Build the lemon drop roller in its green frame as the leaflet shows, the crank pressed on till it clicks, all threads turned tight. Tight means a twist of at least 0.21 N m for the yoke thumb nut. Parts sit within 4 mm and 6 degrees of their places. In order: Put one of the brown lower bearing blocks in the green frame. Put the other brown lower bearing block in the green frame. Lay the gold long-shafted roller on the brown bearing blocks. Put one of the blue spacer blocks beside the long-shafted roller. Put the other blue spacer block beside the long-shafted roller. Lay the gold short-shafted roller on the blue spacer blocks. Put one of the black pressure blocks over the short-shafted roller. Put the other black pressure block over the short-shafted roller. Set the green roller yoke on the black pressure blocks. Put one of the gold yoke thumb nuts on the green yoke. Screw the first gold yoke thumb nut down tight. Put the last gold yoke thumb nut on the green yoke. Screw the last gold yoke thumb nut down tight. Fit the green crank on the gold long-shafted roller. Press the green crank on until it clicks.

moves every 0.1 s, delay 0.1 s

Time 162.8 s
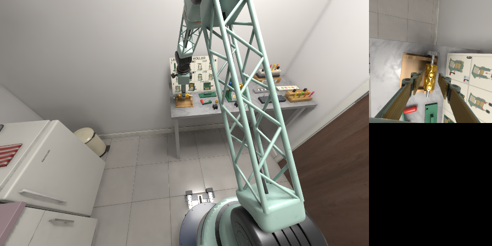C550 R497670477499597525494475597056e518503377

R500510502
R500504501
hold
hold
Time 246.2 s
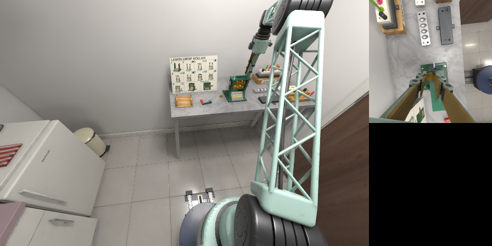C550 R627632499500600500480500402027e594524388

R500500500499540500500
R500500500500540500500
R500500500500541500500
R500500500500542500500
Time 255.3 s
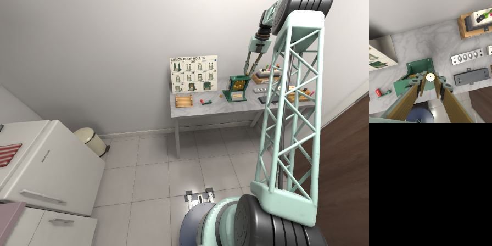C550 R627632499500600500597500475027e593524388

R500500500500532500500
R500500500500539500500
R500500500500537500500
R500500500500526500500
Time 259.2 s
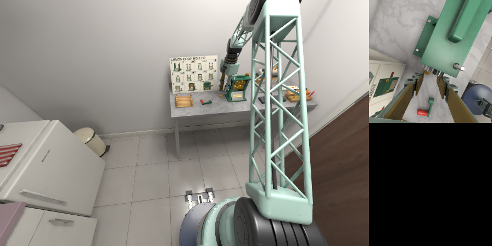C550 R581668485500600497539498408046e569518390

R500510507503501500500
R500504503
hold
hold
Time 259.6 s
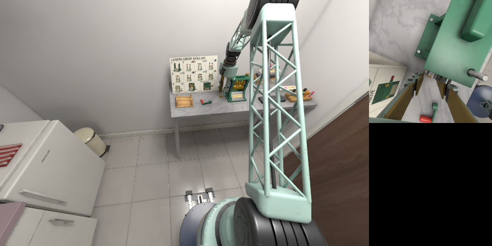C550 R581671487500600499538500408046e569520391

hold
hold
hold
R500504500
R501508500
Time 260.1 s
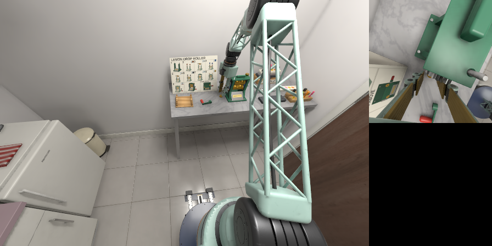C550 R581671487500600500538500408046e569519391

R501514500
R500516500
R500514500
R500509500
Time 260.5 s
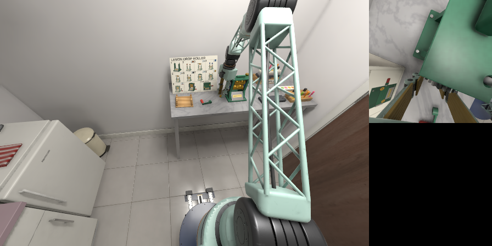C550 R581677487500600500538500408046e570523393

R500504500
hold
hold
hold
R500500500500500499471
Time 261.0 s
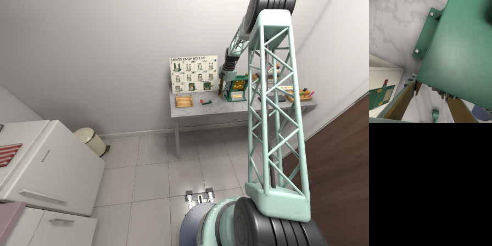C550 R581678487500600500538500408046e570524393

hold
R499500500500500500500
R500500500
hold
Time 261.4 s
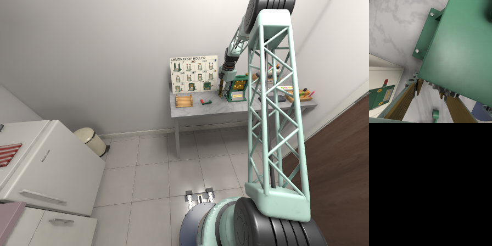C550 R581678487501600500538500408035e569524393

hold
hold
hold
R500494500
R500487498
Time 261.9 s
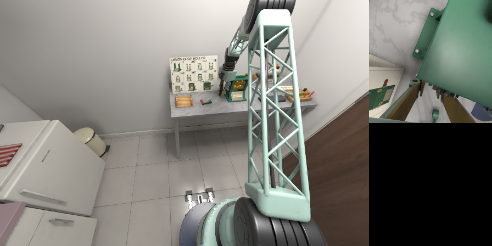C550 R581678487500600500538500408027e569523393

R499483494500495500500
R499485490499490500500
R499490488498486500500
R499495488497483501500
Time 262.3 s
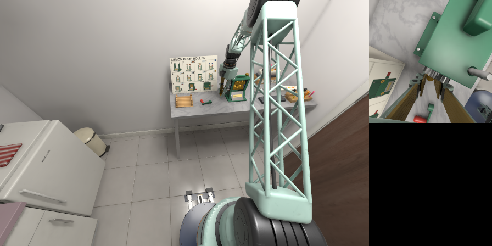C550 R581672484500600500548500412027e569518390

R499497487496482501500
R499497486496481501500
R498497486497481501500
R498497485497482501500
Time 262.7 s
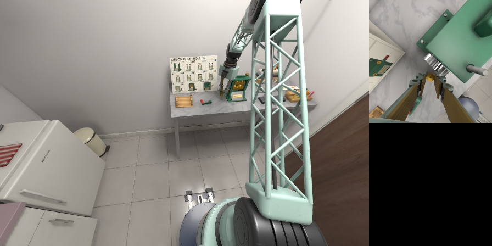C550 R580670478500600496573497432027e569515388

R498497484497482502500
R499496485497482502500
R499496485497482502500
R499495486497482502500
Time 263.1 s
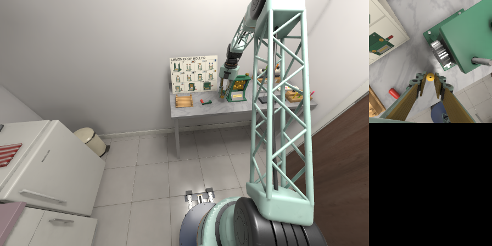C550 R580669471499600492589497454027e569511386

R500494487497481502500
R500494488497481502500
R500493488498482502500
R501491489498482502500
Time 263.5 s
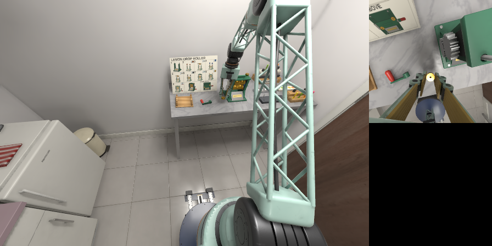C550 R580666465499599489598499481027e569508383

R502489489498482503500
R502490490498482503500
R502491492499482503500
R502490494499482503500
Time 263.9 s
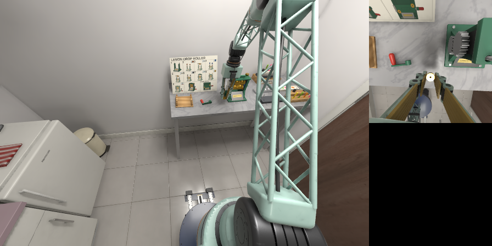C550 R580663461498599487600502506027e569505381

R503490494499481502500
R503489494500481502500
R503489495500482503500
R503488495500482503500
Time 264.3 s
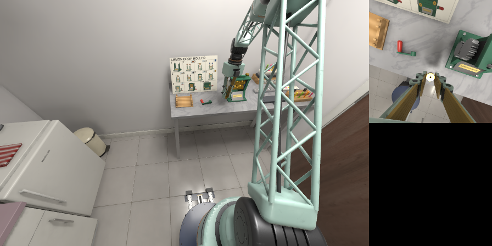C549 R582657459498599487593506537027e570501378

R504487496500482503500
R504486496500482502500
R504487497500482502500
R504487498500482502500
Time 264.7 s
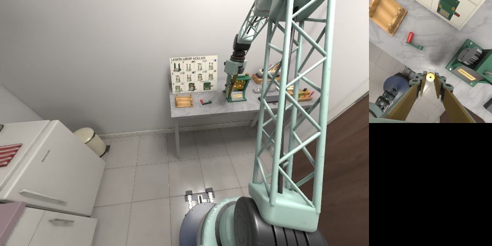C550 R583652457498599487579510561027e571497375

R504485498500482502500
R504485499501481503500
R504486499501481503500
R505487500501482502500
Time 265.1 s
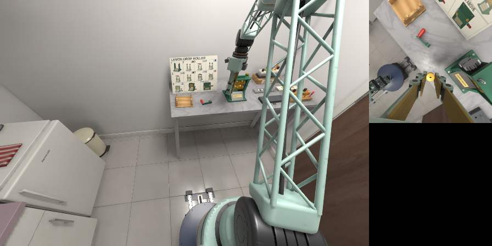C550 R585646456498599488558511581027e572493372

R504488501501482502500
R504488502501482502500
R504489503501482502500
R504490503501482502500
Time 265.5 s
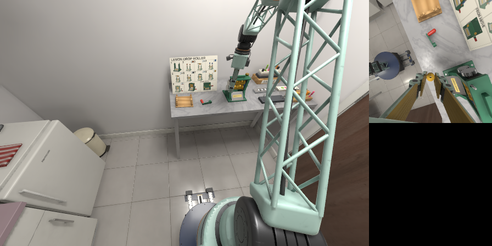C550 R587640457498599489533511594027e572491370

R504491503501481502500
R504491504501481502500
R505489506502482501500
R506488509503483501500
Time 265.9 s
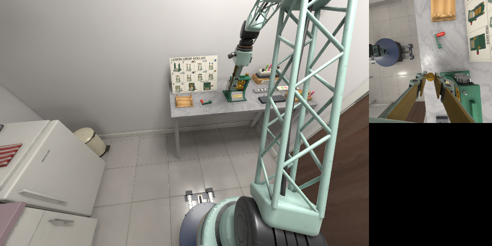C550 R589636459498600490505510599027e573490368

R506488510503482501500
R505491509502481501500
R504492509502481501500
R504493510502482501500
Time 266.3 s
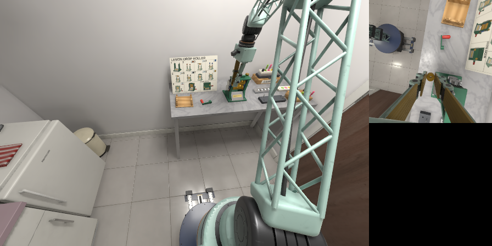C550 R591632463499600493476506597027e574490368

R504493510502482501500
R503494511502482501500
R503494512502482501500
R504495512502482500500
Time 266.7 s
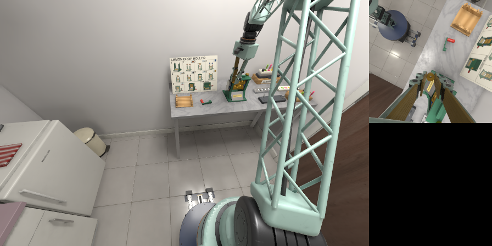C550 R593629468499600495450503587027e574491369

R504497512502481500500
R503496512502481500500
R503497513502482500500
R503496513502482500500
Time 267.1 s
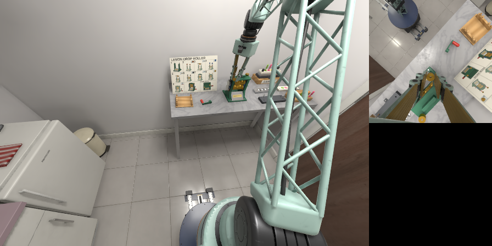C550 R594627473499600497428502569027e575493371

R503497513502482500500
R503497513502483500500
R503498511502485500500
R502498509502488500500
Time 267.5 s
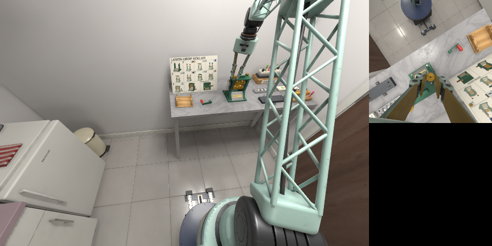C550 R595626479500600499413500548027e575495373

R501498506501492500500
R501499504501496500500
R501500502500498500500
hold
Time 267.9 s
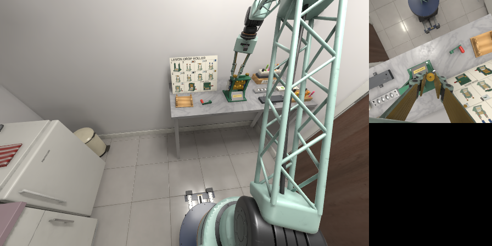C550 R596626481500600500409500541027e576496374

hold
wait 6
R501500502
R502501505
R503503508
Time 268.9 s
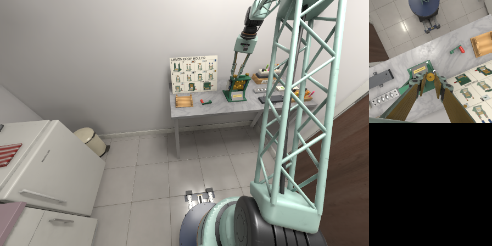C550 R596626481500600500409500541027e576497374

R504504509
R503506507
R502508503
R500508501
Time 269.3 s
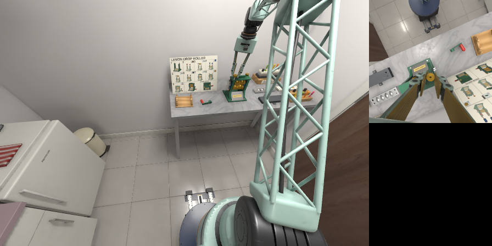C550 R597627484499600499409500541027e577501377

R500508500
R500508500
R500506499
R500503500501500500500
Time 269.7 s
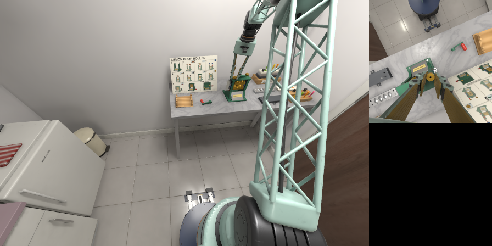C550 R597631484500600499409500541027e577502378

hold
hold
R500502500500517500500
R500502500500534500500
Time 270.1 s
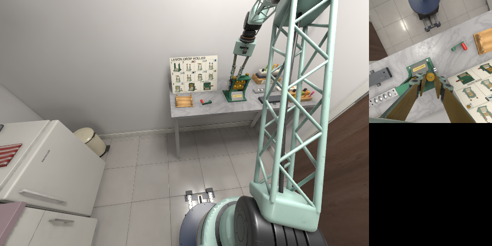C550 R598631484500600500410500543027e577501377

R500502500500541500500
R500502500500542500500
R500502500500542500500
R500502500500541501500
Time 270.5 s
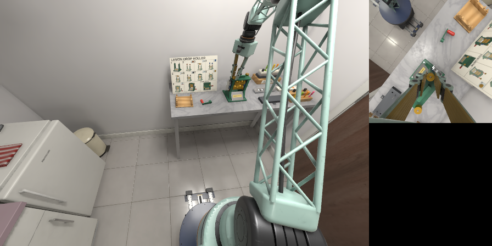C550 R598631484500600500451500587027e577501377

R500502500500541501500
R500502500500541500500
R500502501500542500500
R500502501500542500500
